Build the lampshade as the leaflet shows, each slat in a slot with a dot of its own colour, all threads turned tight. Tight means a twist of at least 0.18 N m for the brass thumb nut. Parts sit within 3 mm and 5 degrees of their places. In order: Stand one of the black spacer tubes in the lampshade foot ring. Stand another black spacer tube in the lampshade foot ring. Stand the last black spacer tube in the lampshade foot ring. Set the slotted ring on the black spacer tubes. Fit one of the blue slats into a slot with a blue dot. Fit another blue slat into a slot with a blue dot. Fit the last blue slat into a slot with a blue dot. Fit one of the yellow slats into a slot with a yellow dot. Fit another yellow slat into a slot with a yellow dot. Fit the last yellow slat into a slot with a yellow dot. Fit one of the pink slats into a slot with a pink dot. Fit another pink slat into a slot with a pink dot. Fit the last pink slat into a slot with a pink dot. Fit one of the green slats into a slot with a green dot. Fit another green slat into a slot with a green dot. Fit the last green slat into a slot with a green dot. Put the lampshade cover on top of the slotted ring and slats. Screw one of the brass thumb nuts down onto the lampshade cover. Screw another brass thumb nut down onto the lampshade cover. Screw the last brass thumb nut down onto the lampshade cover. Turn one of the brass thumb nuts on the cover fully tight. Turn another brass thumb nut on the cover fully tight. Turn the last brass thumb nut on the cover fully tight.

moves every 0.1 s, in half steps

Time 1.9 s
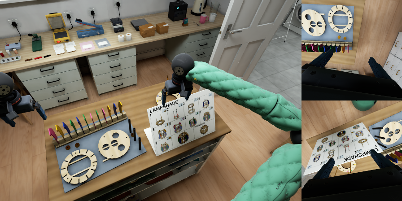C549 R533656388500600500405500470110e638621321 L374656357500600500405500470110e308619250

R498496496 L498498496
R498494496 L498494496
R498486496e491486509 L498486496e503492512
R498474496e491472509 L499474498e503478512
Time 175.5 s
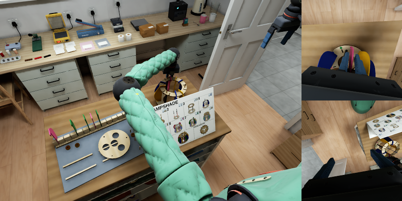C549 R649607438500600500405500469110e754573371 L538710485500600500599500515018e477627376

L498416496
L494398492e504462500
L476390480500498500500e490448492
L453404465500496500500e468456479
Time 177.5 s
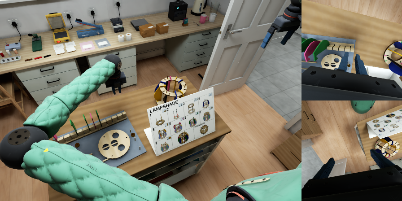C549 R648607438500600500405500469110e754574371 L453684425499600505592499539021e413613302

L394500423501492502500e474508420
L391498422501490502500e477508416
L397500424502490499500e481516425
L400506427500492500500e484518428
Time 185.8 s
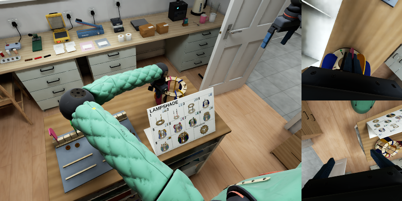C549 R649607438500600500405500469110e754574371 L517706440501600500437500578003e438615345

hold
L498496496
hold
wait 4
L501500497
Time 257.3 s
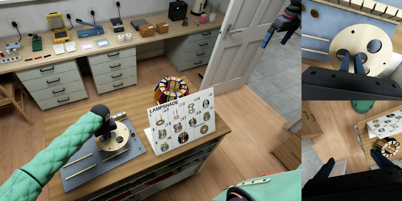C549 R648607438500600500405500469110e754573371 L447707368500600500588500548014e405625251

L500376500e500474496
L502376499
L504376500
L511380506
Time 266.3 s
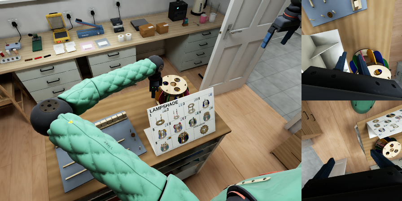C549 R649607438500600500405500469110e754573371 L507683423501600501494499600032e426608328

L456498443498430501503e472504453
L459498444498430501500e475502456
L460498446500430500500e477502455
L460498446500430500500
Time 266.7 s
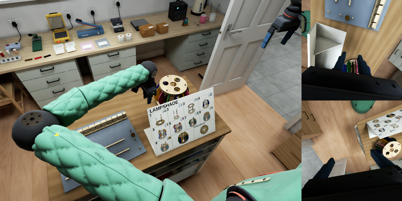C549 R649607438500600500405500469110e754574371 L498684412500600501446499584035e420608316

L459498444500430500500
L459498444499432498500
L456498443499430498500e481504449
L456498443498430501504
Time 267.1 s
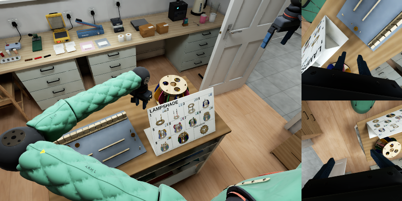C549 R648607438500600500405500469110e754574371 L490684401500600500412500548035e414609302

L460500446498430501500
L463502449500430500500
L467510453500430500500e487508458
L470520459500432500500
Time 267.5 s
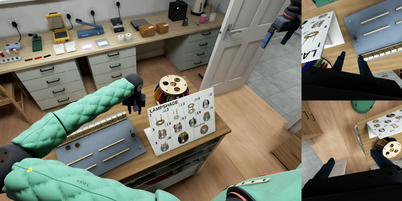C549 R648607438500600500405500469110e754574371 L482685391500600500400500501039e410611290

L475546465499454498500
L479576468499476498500
L484596481500492500500e496534502
L494604492e505532524
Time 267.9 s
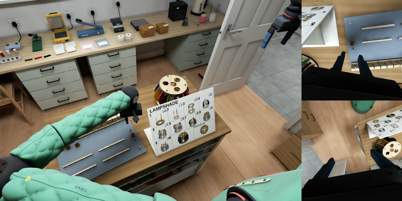C549 R648607438500600500405500469110e754573371 L478701386501600500401501484039e408616284

L501608497e507538534
L501608497500500500500e508546536
L501594497e505534531
L500582496
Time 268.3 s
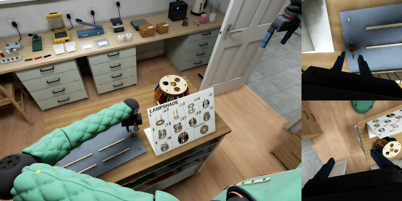C549 R648607438500600500405500469110e754573371 L478723386500600500401500484039e409623289

L500558496
L501530497
L501512497
hold
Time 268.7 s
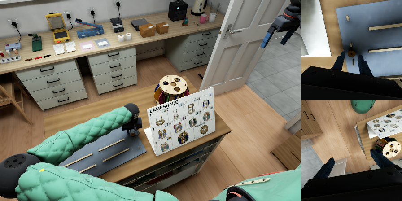C549 R648607438500600500405500469110e754574371 L479730386500600500401500484039e409627291

hold
hold
hold
hold
L500498500
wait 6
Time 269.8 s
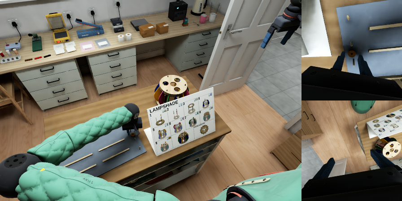C549 R648607438500600500405500469110e754574371 L479730386500600500401500484039e409627291

L499504498500492500500
L500514500500484500497
L500520500501484502500
L499520498501490502500
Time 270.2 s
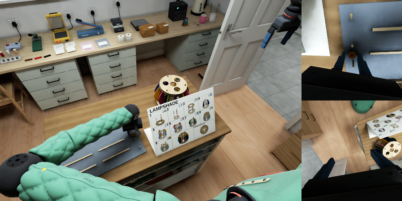C549 R648607438500600500405500469110e754574371 L479732386500600500403500476036e409628292

L499518498
L501514497500498500500
hold
hold
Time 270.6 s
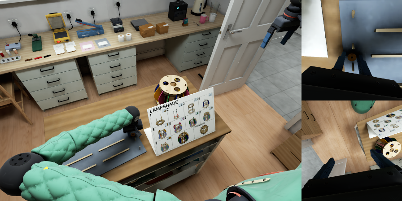C549 R648607438500600500405500469110e754574371 L479736386500600500403500474036e410630293

L499496498500500500497
L499498498500500500476
hold
hold
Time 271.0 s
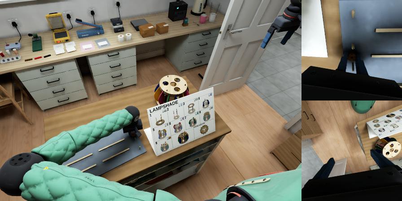C549 R648607438500600500405500469110e754574371 L479736386500600500403500474023e410630293

hold
hold
hold
L501474497e501486506
L501448497e501480502
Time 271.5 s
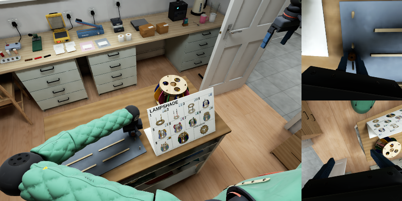C549 R648607438500600500405500469110e754574371 L479733386500600500403500474023e410629292

L501416497e496470491
Re489496510 L499396498e496464486
L499382498e499462487
L502376499e499458489
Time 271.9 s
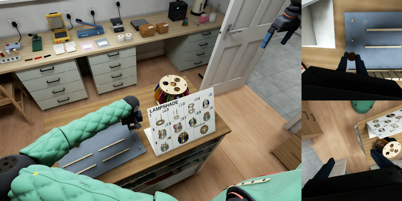C549 R648607438500600500405500469110e754574371 L478712386500600500403500474023e408622288

L501372497e499460487
L503376501e499462494
L511384510500496500500e507460515
L529396524500488500500e515458542
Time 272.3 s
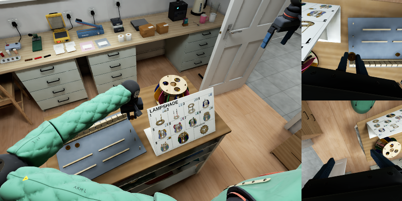C549 R648607438500600500405500469110e754573371 L480688388500600500404500472023e408613284

L560428549500472500500
L586464572500456500500
L598494583498448501500e548482638
L600498584500448500500e557482637
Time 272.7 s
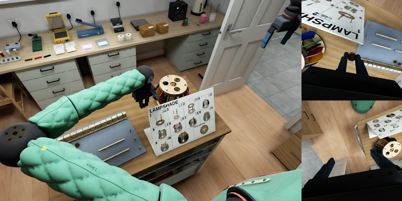C549 R648608439500600500405500469110e754573371 L497681403499600499417499444023e415607305

L599500582502450499500e562486630
L601498581502450499500e567490626
L599498580502450499500e574496622
L599498582502448499500e583498622
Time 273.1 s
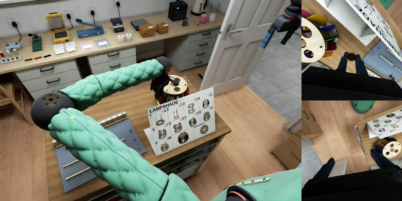C549 R649607438500600500405500469110e754573371 L518681420500600499442499418023e428603329

L595502582502450499500e582500610
L598502583502450499500e591504610
L598502583502450499500e594506604
L598498584503448501500e602504601
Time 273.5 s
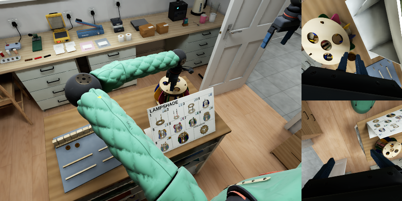C549 R649608439500600500405500469110e754573371 L539682438500600499475499403023e446602351

L595498582503450501500e602508592
L594498580502450499500e604512586
L579498567502456499500e592512570
L565500554502464499500e582514559
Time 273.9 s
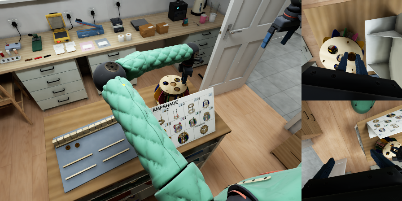C549 R649608439500600500405500469110e754573371 L557682454500600499508499400023e464602366

L541504536502478499500
L522506519502488499500
L504502505
L499498498
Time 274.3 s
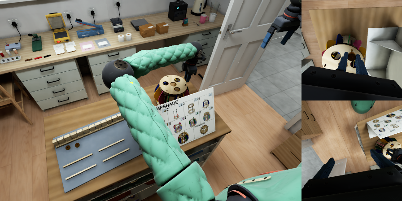C549 R648607438500600500405500469110e754573371 L562684458500600500516500401023e471603371

hold
hold
hold
hold
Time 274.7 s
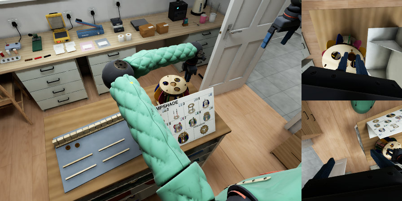C549 R649607438500600500405500469110e754573371 L562684458500600500516500401023e471603371

hold
hold
hold
hold
L498496496
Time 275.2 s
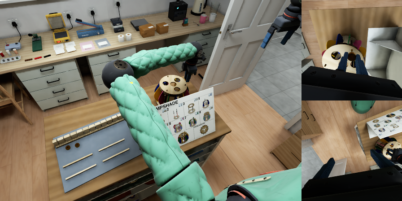C549 R649607438500600500405500469110e754573371 L561684458500600500516500401023e471603371

hold
L498496496
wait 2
L498504496500488500500
L497510495500474500500
L497516495502466499500
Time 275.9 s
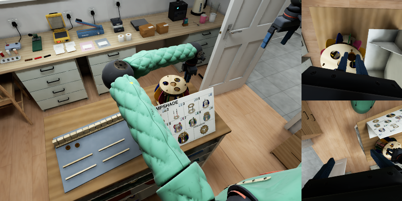C549 R649607438500600500405500469110e754573371 L561685457500600499524499403023e471604371

L497518497503466501500
L497524497500476500500
L499526498500490500500e517520514
L498524496
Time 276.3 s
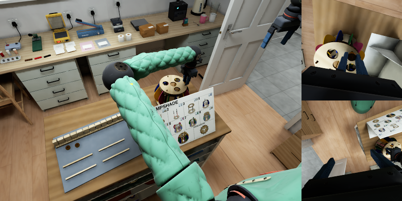C549 R649607438500600500405500469110e754573371 L561690457500600500540500408023e471606372

L498518496
L498514496
L500512496
hold
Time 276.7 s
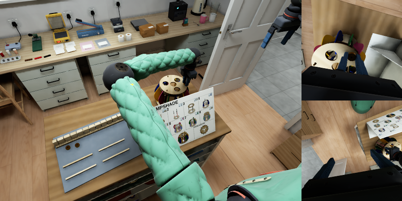C549 R649607438500600500405500469110e754573371 L561692457500600501540501408023e471607372

hold
hold
L500496496
L500480496
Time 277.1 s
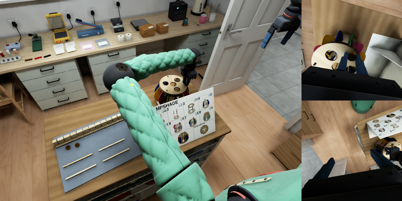C549 R649608438500600500405500469110e754573371 L561692457500600500540500408023e471607372

L499462498
L498450496
L499458494e511488504
L499470494e514492507
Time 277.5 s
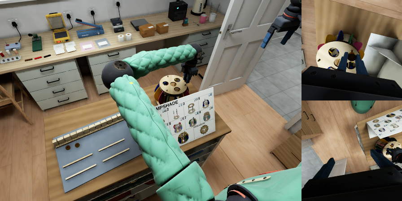C549 R649607438500600500405500469110e754573371 L561685457500600500540500408023e471603371

L499484498
L497494499
hold
hold
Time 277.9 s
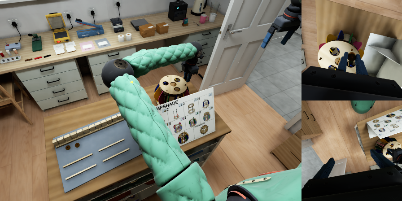C549 R649607438500600500405500469110e754573371 L561684457500600500540500408023e471602371

hold
hold
hold
hold
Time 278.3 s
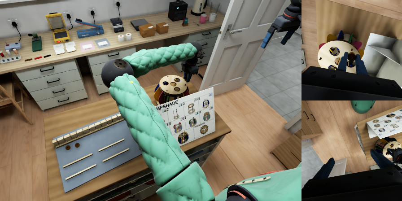C549 R649607438500600500405500469110e754573371 L561684457500600500540500408023e471602371

hold
hold
hold
L499510498
L501522497
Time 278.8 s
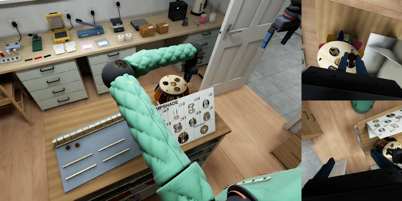C549 R649607438500600500405500469110e754573371 L561685458500600500540500408023e471602371

L501532497
L499530498
L499526498
L499518498
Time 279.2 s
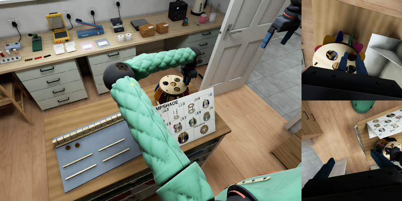C549 R649607438500600500405500469110e754573371 L561692458500600500540500408023e472606372

L498514496
L498512496
hold
L499500498
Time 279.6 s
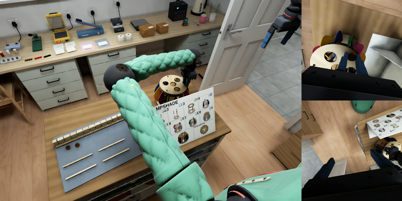C549 R649607438500600500405500469110e754573371 L561694458500600500540500408023e472608372

hold
hold
L499500498500544500500e510512507
L499500498500590500500
L499500498500612500500e508524507
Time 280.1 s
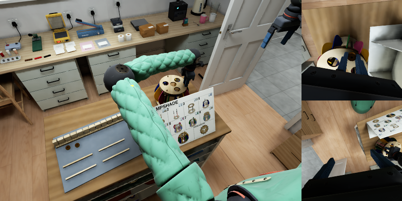C549 R649607438500600500405500469110e754573371 L561694458500600500502500400023e472609372

L499500498500612500500
L499500498500614500500e508524507
L498498496500616500500
L498498496500614500500e508522507
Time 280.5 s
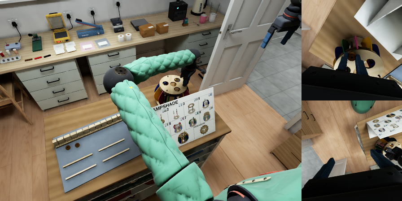C549 R649607438500600500405500469110e754573371 L561694458500600500430500429023e471612372

L498498496500616500500
L498498496500616500500e510520508
L498498496500614500500
L498498496500612500500e510520508
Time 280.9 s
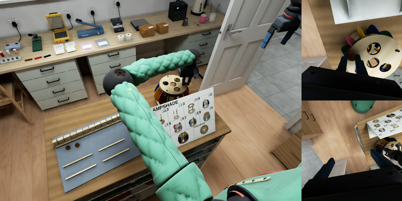C549 R649607438500600500405500469110e754573371 L561694458500600500400500502023e470614372

L498498496500612500500
L498498496500614500500e513514509
L498498496500612500500
L498498496500612500500e513516509
